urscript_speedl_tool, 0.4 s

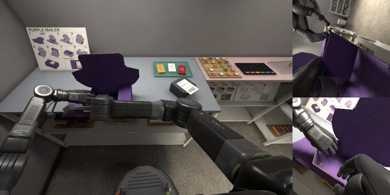R -225 475 303, -26 97 3, -20 -9 98, 18, tips 16 34 123, 21 65 125, 4 68 125, -13 66 122, -27 68 109. L -330 540 417, 26 79 56, -96 17 21, 0, tips 17 -44 123, 22 -56 126, 4 -55 125, -12 -54 121, -29 -54 110. Base. Head -5 47. Camera 1340, 1 77 63, 100 -1 0

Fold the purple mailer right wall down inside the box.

speedl(in_tool([-0.011, 0.008, 0.041, 0.31, 0.04, 0.09]), a=5) # right
rq_move(218) # right
set_thumb([0.000, 0.015, -0.003]) # right
set_index([0.000, -0.009, -0.001]) # right
set_middle([0.000, -0.007, -0.001]) # right
set_ring([0.000, -0.013, 0.000]) # right
set_little([0.000, -0.016, 0.000]) # right
speedl(in_tool([-0.001, -0.001, 0.001, 0.00, 0.00, 0.00]), a=5) # left
rq_move(255) # left
set_thumb([0.000, 0.000, 0.000]) # left
set_index([0.000, 0.000, 0.000]) # left
set_middle([0.000, 0.000, 0.000]) # left
set_ring([0.000, 0.000, 0.000]) # left
set_little([0.000, 0.000, 0.000]) # left
set_base([0.000, 0.000, 0.000])
set_head([0.00, 0.00])
